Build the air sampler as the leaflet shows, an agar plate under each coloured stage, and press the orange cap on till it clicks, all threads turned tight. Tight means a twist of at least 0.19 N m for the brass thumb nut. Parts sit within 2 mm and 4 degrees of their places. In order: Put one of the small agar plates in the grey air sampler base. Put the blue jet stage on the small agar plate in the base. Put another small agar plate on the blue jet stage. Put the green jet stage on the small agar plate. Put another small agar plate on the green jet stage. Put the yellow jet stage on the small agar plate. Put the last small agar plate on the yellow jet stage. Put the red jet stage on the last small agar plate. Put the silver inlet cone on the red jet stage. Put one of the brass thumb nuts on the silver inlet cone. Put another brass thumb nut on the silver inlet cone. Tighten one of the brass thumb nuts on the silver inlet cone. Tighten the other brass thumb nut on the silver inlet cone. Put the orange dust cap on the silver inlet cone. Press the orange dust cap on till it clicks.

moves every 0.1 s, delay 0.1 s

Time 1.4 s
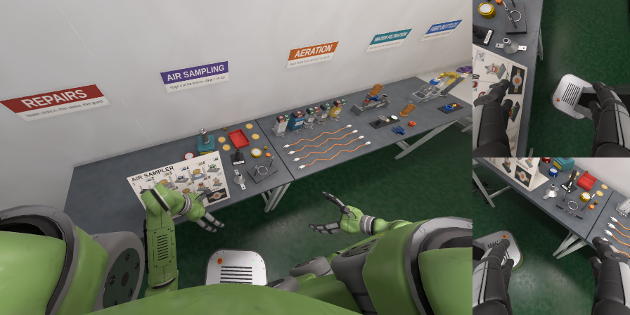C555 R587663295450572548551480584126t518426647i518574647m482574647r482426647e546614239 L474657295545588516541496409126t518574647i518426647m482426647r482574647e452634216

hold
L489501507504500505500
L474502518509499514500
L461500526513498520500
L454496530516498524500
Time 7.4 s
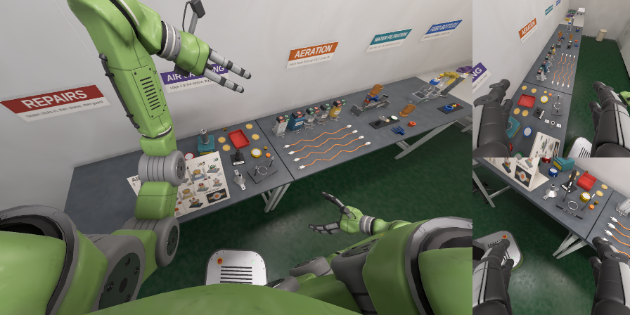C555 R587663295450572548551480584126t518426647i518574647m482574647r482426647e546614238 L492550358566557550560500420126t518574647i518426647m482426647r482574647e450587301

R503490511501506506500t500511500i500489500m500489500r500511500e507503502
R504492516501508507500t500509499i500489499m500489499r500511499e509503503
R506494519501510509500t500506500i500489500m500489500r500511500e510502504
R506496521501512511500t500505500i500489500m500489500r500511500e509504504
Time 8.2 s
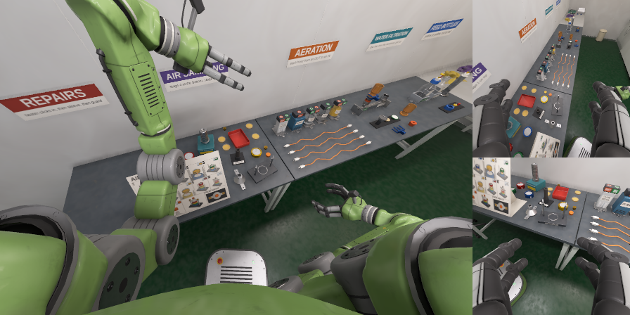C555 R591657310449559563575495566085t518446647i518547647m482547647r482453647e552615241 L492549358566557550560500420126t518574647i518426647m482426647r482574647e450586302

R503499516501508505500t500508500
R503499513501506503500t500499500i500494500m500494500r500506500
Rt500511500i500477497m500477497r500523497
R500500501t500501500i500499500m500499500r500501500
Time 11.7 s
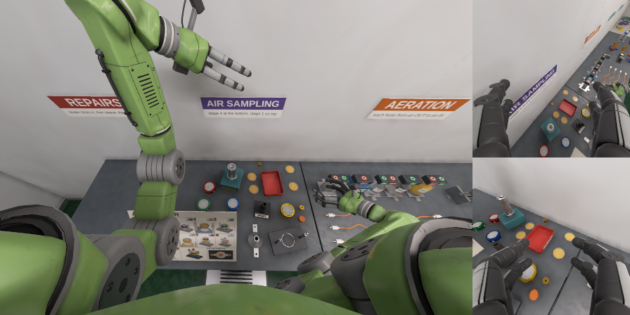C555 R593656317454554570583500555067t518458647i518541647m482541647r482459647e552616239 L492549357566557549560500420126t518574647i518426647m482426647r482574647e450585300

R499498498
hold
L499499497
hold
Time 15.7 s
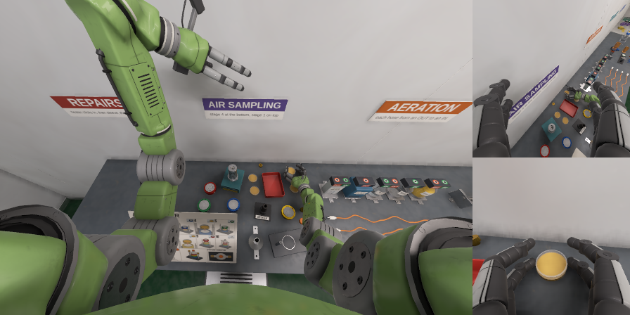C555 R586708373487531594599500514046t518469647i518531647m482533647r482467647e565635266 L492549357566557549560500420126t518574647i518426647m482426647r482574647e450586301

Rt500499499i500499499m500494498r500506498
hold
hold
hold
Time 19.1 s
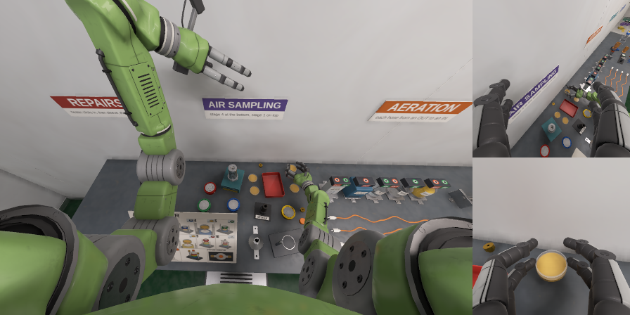C555 R584697372479531593598500522039t518472646i518527646m482533646r482467646e562635260 L492549357566557549560500420126t518574647i518426647m482426647r482574647e450586301

R478456488500482500500
R476460487501481501500
R475463487501480501500
R475466487500480500500
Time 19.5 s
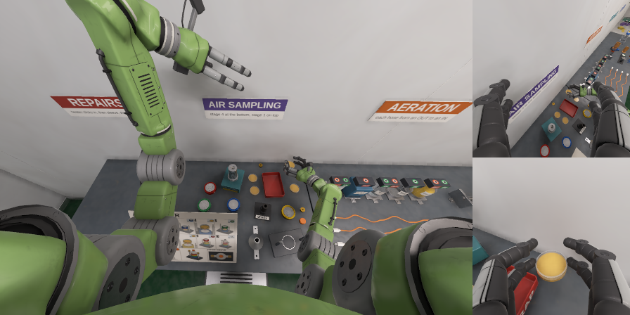C555 R574679367457531584589500546040t518472646i518527646m482533646r482467646e560632255 L492549358566557549560500420126t518574647i518426647m482426647r482574647e450586301

R475469487500480500500
R475472486501479501500
R475473487501479501500
R475473487501480501500
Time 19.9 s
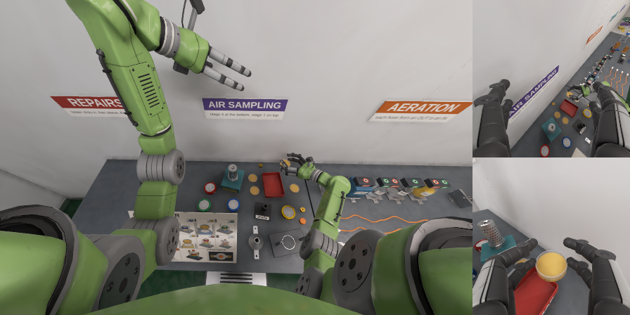C555 R563666361434532568572500569040t518472646i518527646m482533646r482467646e560628256 L492549358566557549560500420126t518574647i518426647m482426647r482574647e450586301

R474474487501480501500
R473475487501479500500
R472475487500479500500
R472474486500480501500
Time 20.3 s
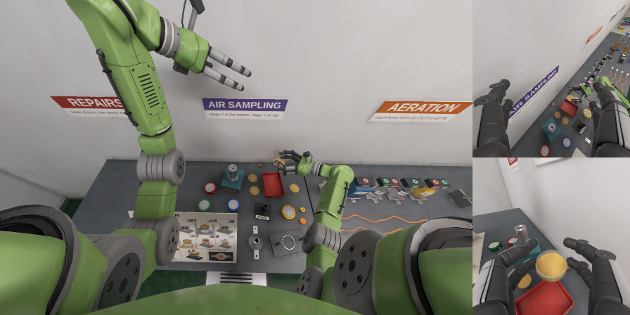C555 R552656355418532547550500587040t518472646i518527646m482533646r482467646e562625260 L492549358566557549560500420126t518574647i518426647m482426647r482574647e450586301

R470474486501480501500
R469474485501479501500
R467473484500479501500
R465472483500480501500
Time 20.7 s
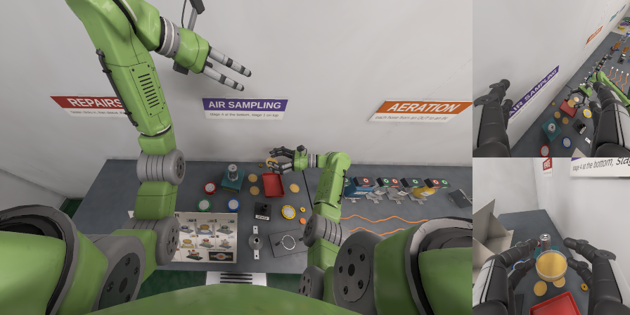C555 R539645348408532522523500597040t518472646i518527646m482533646r482467646e562620265 L492549358566557549560500420126t518574647i518426647m482426647r482574647e450586301

R462472482501481501500
R461472481501482501500
R466475482500486501500
R472480485500489501500
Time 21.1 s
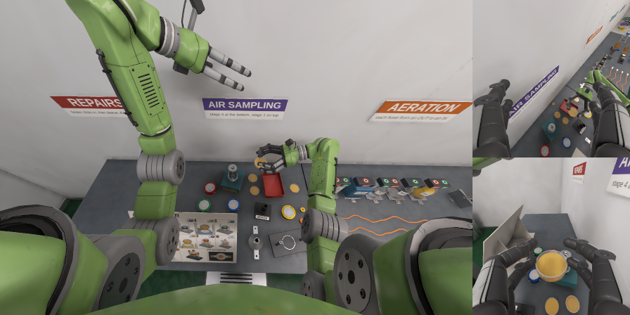C555 R524634340405532498498500600040t518472646i518527646m482533646r482467646e559614268 L492549357566557549560500420126t518574647i518426647m482426647r482574647e450586301

R479485489500492501500
R485489492500495501500
R492493495500497501500
hold
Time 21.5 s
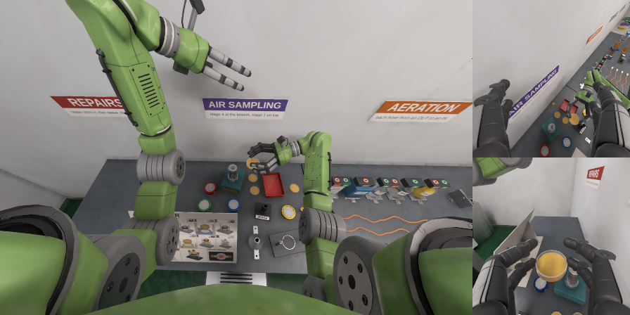C555 R516628336406532489488501599040t518472646i518527646m482533646r482467646e556611268 L492549358566557549560500420126t518574647i518426647m482426647r482574647e451586301

hold
hold
hold
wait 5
B499499499
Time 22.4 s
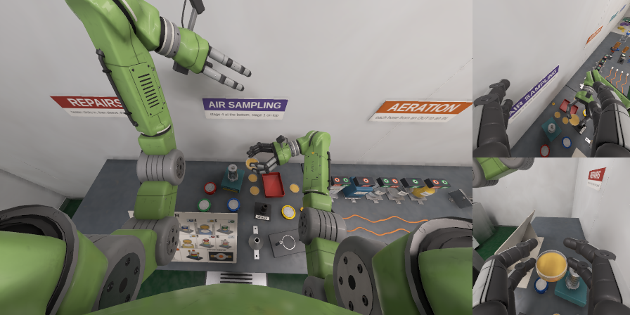C555 R515628336406531488488501599040t518472646i518527646m482533646r482467646e556611268 L492549357566557549560500420126t518574647i518426647m482426647r482574647e450586301

B497499498
B495498497
B494497496
B493496495
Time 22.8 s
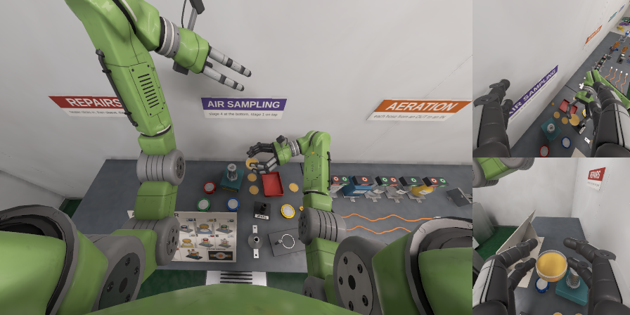C555 R515628335406531488488501599040t518472646i518527646m482533646r482467646e556611268 L492549357566557549560500420126t518574647i518426647m482426647r482574647e450585301

B492496494
B492496494
B491496494
B491496493
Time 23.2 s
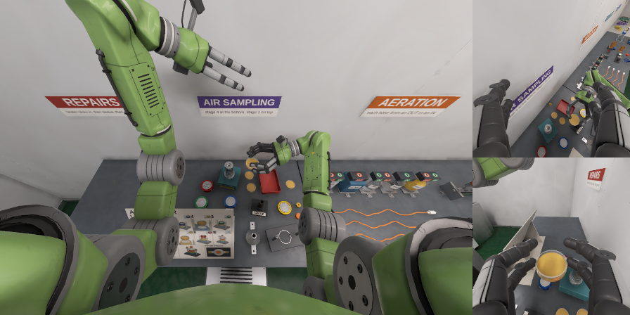C555 R515628336406531488488501599040t518472646i518527646m482533646r482467646e555611269 L492549357566557549560500420126t518574647i518426647m482426647r482574647e450586302

B491496493
B491496494
B491496494
B492496494
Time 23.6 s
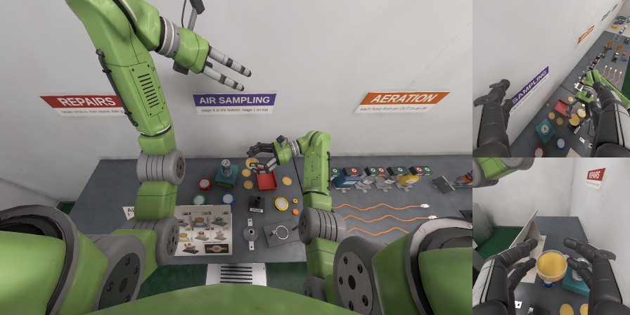C555 R515628335406531488488501599040t518472646i518527646m482533646r482467646e555611268 L492549357566557549560500420126t518574647i518426647m482426647r482574647e450586301

B494496495
B495497496
B496498497
B497499498
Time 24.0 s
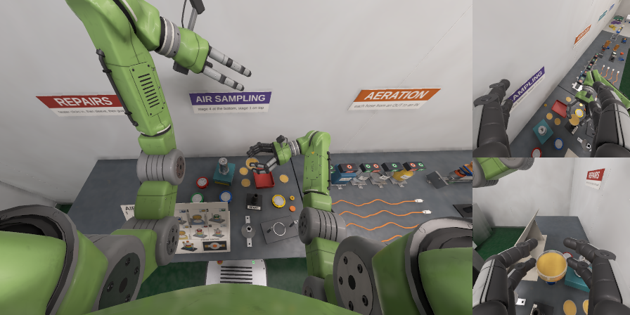C555 R515628336406531488488501599040t518472646i518527646m482533646r482467646e555611269 L492549358566557549560500420126t518574647i518426647m482426647r482574647e450586302

hold
B495498496
B484493489
B471486479
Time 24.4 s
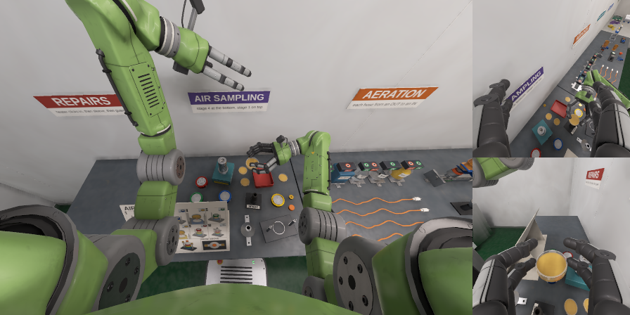C555 R516628335406531488488501599040t518472646i518527646m482533646r482467646e556611268 L492549357566557549560499420126t518574647i518426647m482426647r482574647e451585300

B459481471
B451477465
B446476462
B447476463
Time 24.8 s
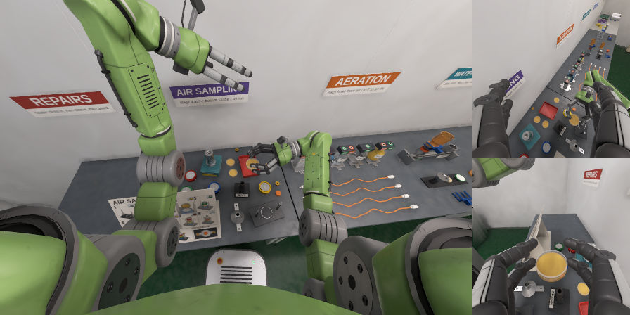C555 R516628334406531488488501599040t518472646i518527646m482533646r482467646e554611269 L493549356566557549560500420126t518574647i518426647m482426647r482574647e449585301

R497500502500500500500 B452479466
B461482472
R494502505 B474488481
B487494491
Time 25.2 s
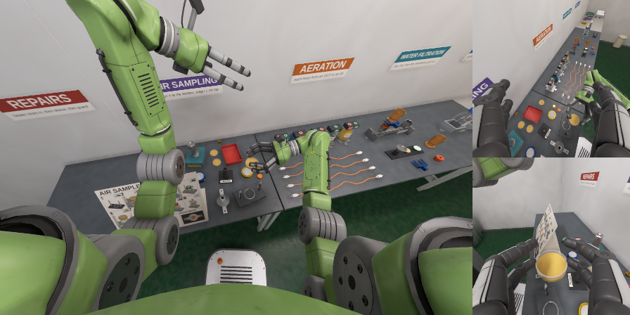C555 R514628337406531488488500599040t518472646i518527646m482533646r482467646e553611273 L491548358565557550560500420126t518574647i518426647m482426647r482574647e447586305

hold
hold
hold
hold
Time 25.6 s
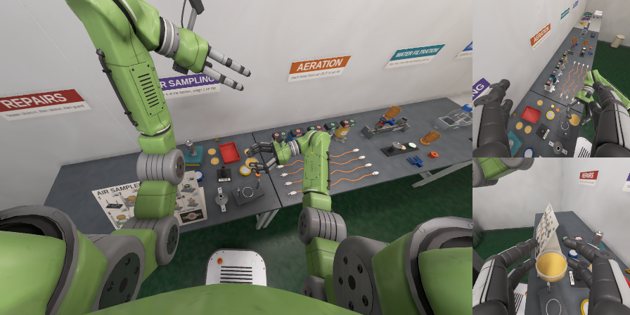C555 R515628336406531488488501599040t518472646i518527646m482533646r482467646e556611268 L492549358566557549560500420126t518574647i518426647m482426647r482574647e451586301

hold
hold
hold
hold
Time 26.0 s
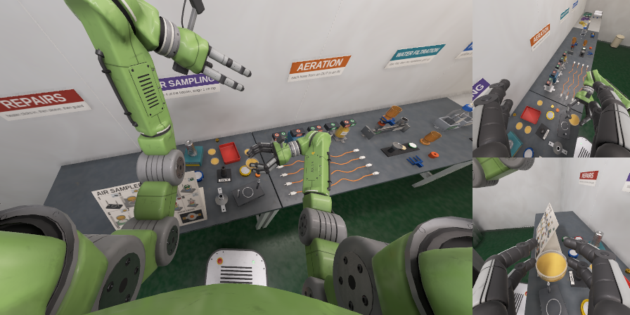C555 R515628335406531488488500599040t518472646i518527646m482533646r482467646e555611268 L492549357566557549560500420126t518574647i518426647m482426647r482574647e450586301

hold
hold
hold
hold
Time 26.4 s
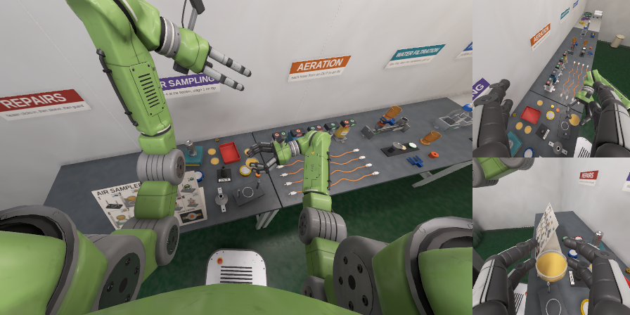C555 R515628336406531488488501599040t518472646i518527646m482533646r482467646e556611268 L492549358566557549560500420126t518574647i518426647m482426647r482574647e451586301

hold
hold
L500499498
R500502499 L500501499
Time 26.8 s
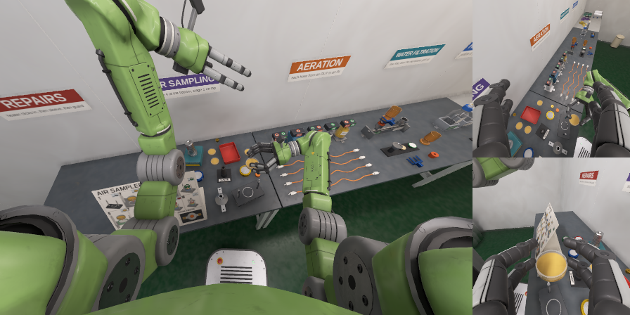C555 R515628336406531488488500599040t518472646i518527646m482533646r482467646e556611268 L492549357566557549560500420126t518574647i518426647m482426647r482574647e450586301

R500507499e500507501 L499507499e500507501
R500513499e500515501 L499514499e500515501
R500519499e500520501 L500519499e500520501
R500524499e500522501 L500523498e500524500
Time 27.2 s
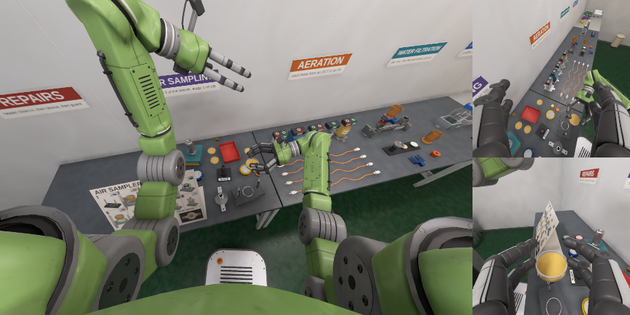C555 R515629335406531488488501599040t518472646i518527646m482533646r482467646e556610268 L492549357566557549560500420126t518574647i518426647m482426647r482574647e450585301

R500526499e500523501 L500526498e500526500
R499524499e500524501 L500525498e500525501
R499522499e500523501 L499523498e500524501
R500521499e500522501 L499521499e500522501
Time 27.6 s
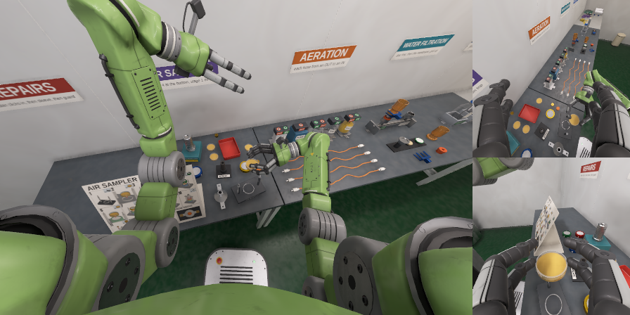C555 R515630336406531488488501599040t518472646i518527646m482533646r482467646e556610268 L492551357566557549560500420126t518574647i518426647m482426647r482574647e450586301

R500520499e500521501 L500519499e500520501
R500518499e500520501 L500518498e500519501
R500519498e500520501 L500519498e500520501
R500519498e500520501 L499519498e500520501
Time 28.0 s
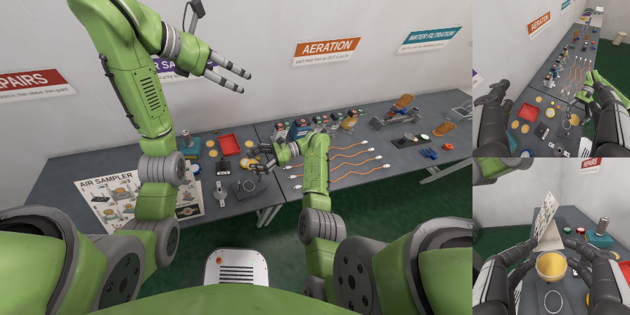C555 R515630336406531488488501599040t518472646i518527646m482533646r482467646e556611268 L492550357566557549560500420126t518574647i518426647m482426647r482574647e451586301

R500519499e500520501 L500519499e500520501
R500518499e500519502 L500518499e500519501
R500515499e500518501 L500515499e500516502
R500508499e500513501 L499508498e500510503
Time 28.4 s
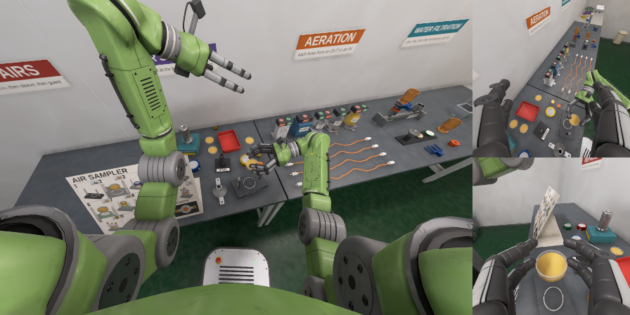C555 R515630335406531488488501599040t518472646i518527646m482533646r482467646e556611268 L492550358566557549560500420126t518574647i518426647m482426647r482574647e451586301

L499502498e500505503
Le500502501
hold
hold
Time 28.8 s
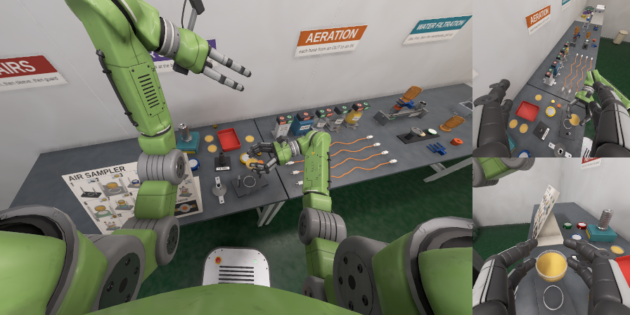C555 R515628335406531488488501599040t518472646i518527646m482533646r482467646e556612268 L492549357566557549560500420126t518574647i518426647m482426647r482574647e450586301

hold
hold
hold
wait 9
R500506499
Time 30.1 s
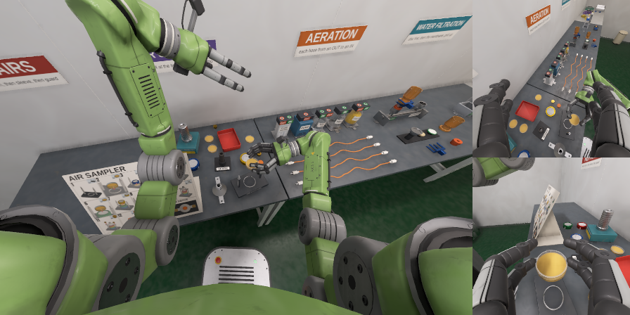C555 R515629335406531488488501599040t518472646i518527646m482533646r482467646e556612268 L492549357566557549560500420126t518574647i518426647m482426647r482574647e450586301

R500512499
R500520500
R500527500
R500536499
